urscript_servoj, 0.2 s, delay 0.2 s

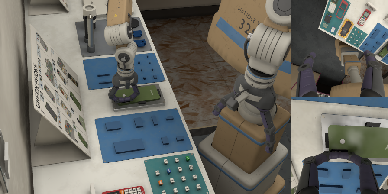R joints 61 61 -108 102 -49 -22 -26, 257 -393 18, 0 0 -100, -88 48 0, 0, tips 0 -8 127, 0 4 127. L joints 129 10 -107 89 -82 38 -104, 386 138 416, 0 0 -100, 0 -100 0, 126, tips 0 75 146, 0 -74 147. Torso joints 598. Base. Camera 1002 404 1096, -53 -49 -69, -72 69 6
servoj([1.0602, 1.0613, -1.8786, 1.7859, -0.8482, -0.3904, -0.4575]) # right
rq_move(255) # right
set_thumb([0.000, -0.008, 0.127]) # right
set_index([0.000, 0.004, 0.127]) # right
servoj([2.2482, 0.1832, -1.8706, 1.5601, -1.4242, 0.6599, -1.8178]) # left
rq_move(0) # left
set_thumb([0.000, 0.075, 0.146]) # left
set_index([0.000, -0.074, 0.147]) # left
set_torso([0.598])
set_base([0.000, 0.000, 0.0000])

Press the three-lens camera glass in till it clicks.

servoj([1.0808, 1.0826, -1.8694, 1.8292, -0.8864, -0.3934, -0.4331]) # right
rq_move(254) # right
set_thumb([0.000, -0.005, 0.128]) # right
set_index([0.000, -0.001, 0.128]) # right
servoj([2.2509, 0.1849, -1.8679, 1.5638, -1.4256, 0.6608, -1.8153]) # left
set_base([0.000, 0.000, 0.0003])
